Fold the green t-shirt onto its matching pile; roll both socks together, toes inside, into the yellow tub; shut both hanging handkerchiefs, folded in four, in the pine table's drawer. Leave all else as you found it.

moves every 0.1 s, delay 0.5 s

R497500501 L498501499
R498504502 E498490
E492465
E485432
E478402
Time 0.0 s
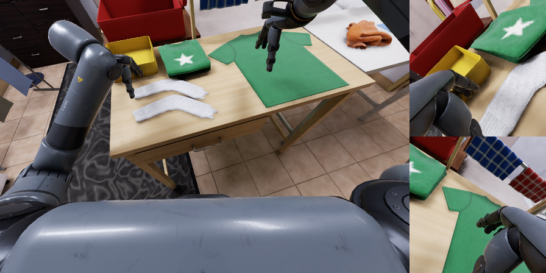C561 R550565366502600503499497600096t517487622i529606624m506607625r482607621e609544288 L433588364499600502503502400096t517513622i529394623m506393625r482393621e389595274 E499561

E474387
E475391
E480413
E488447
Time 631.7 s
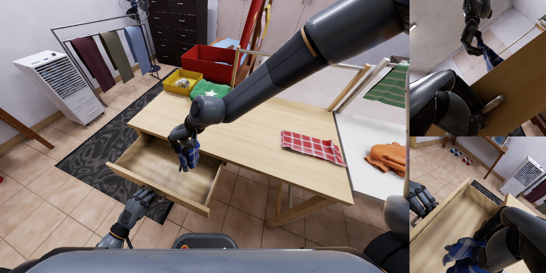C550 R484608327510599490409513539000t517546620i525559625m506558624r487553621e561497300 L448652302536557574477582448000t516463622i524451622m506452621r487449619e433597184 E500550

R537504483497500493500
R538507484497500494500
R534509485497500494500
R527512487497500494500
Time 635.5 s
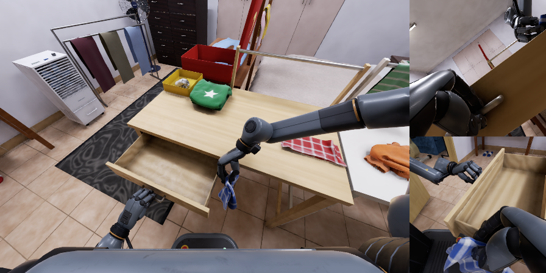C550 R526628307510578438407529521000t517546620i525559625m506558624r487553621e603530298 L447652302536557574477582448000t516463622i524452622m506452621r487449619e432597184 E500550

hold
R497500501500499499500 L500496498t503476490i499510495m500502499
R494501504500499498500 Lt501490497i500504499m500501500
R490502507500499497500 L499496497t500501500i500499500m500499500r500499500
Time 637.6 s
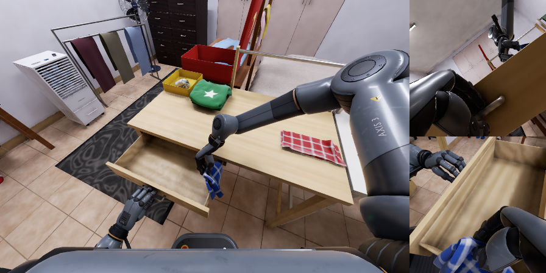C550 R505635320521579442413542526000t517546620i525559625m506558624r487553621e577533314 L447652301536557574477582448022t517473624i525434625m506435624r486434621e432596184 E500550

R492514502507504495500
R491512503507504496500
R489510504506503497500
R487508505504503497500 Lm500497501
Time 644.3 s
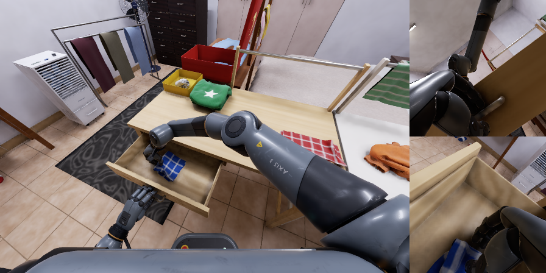C550 R442655344516598488410519539029t517524624i526570625m506570625r485570621e527562310 L447652301536557574477582448022t517473624i525434625m506434625r486434621e432596183 E500550

R501484499501500504500t500498500i500502500m500502500
R503479499501500504500t500498500i500502500m500502500r500502500
R504474499501500504500t500498500
R504471499501500503500t500498500i500502500m500502500r500502500
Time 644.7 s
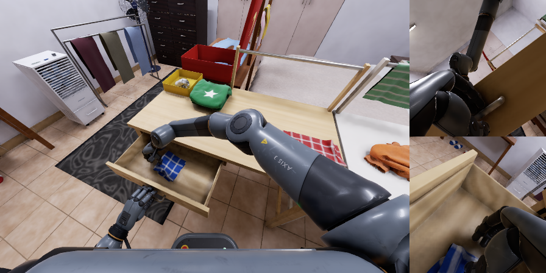C550 R441653345509599491409512540036t517521624i526573625m506573625r485573621e530562311 L447651301536557574477582448022t517473624i525434625m506434625r486434621e432596183 E500550

R504472499501500503500t500498500
R503478499501500503500
R502488499
R501496500
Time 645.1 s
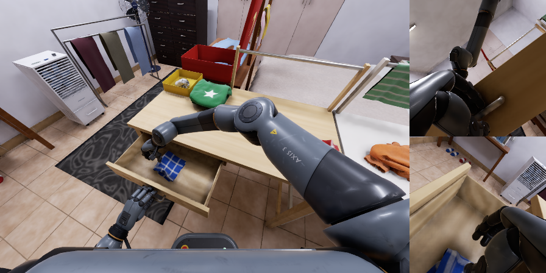C550 R441646345503600493408506540040t517518624i526575625m506575625r485576621e535555314 L447651301536557574477582448022t517473624i525434625m506434625r486434621e432596183 E500550

hold
hold
Lm500499500
hold
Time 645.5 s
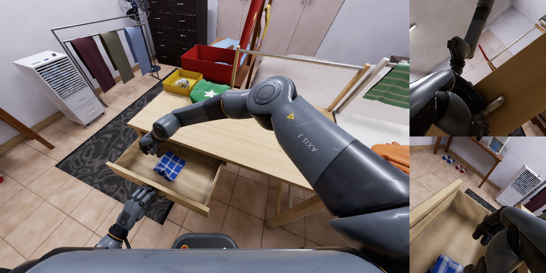C550 R442634344498600496408500540044t516516624i526577625m506577625r485577621e540545316 L447651301536557574477582448022t517473624i525434625m506434625r486434621e432596184 E500550

R504502498499500499500
R511506494498500496500
R519511491497500494500
R526516486496500494500e503488500
R528520485496500493500 Lm500498501
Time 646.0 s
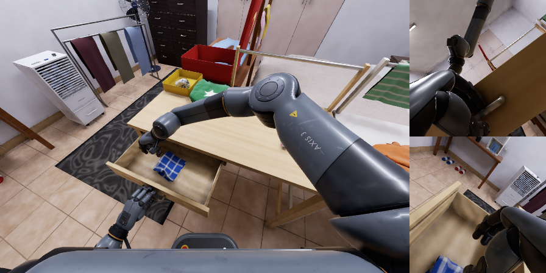C550 R442633344498600496408500540044t516516624i526577625m506577625r485577621e540544316 L447651301536557574477582448022t517473624i525434625m506434624r486434621e432596183 E500550

R523520488496501493500
R515520491497500495500
R506520494
R502519497500500499500
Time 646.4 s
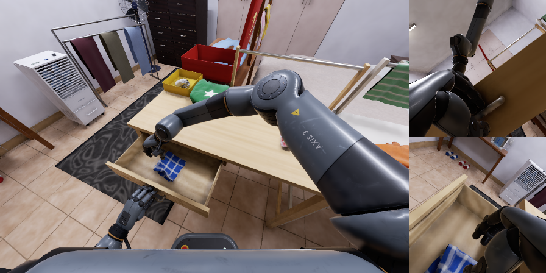C550 R448637341504600492408507540044t516516624i526577625m506577625r485577621e541542316 L447651301536557574477582448022t517473624i525434625m506434624r486434621e432596183 E500550

R500516499
R500513499
R500509500500500500500
R500506500
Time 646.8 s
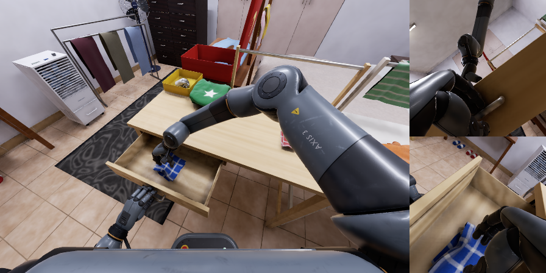C550 R457645336512598487409516539045t516516624i526577625m506577625r485577621e541540316 L447651301536557574477582448022t517473624i525434625m506434625r486434621e432596183 E500550

R500504500
R500503500 Lm500499501
hold
hold
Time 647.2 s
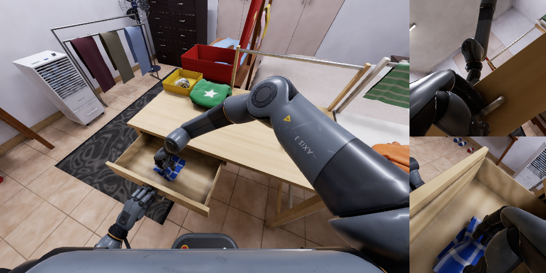C550 R457652335513598487410517539045t516516624i526577625m506577625r485577621e540545316 L447651301536557574477582448022t517473624i525434625m506434625r486434621e432596183 E500550

Lm500499500
hold
hold
R500501500
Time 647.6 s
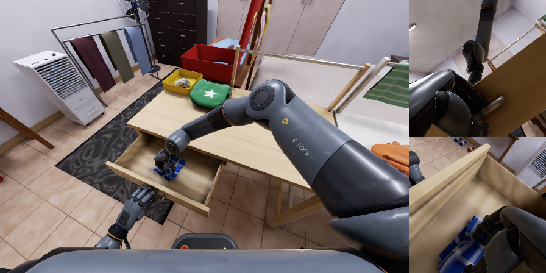C550 R457653335513598487410517539045t516516624i526577625m506577625r485577621e539547316 L447651301536557574477582448022t517473624i525434625m506434625r486434621e432596183 E500550

R500502500
R500502500
Lm500499500
R501501500
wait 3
R500501500
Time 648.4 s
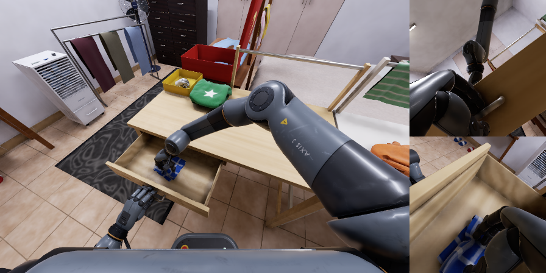C550 R457654335513598487410517539044t516516624i526577625m506577625r485577621e539547316 L447651301536557574477582448022t517473624i525434625m506434625r486434621e432596183 E500550

R500502500i500501500
R500502500
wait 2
R497500501
R495500503i500499500
R494500503
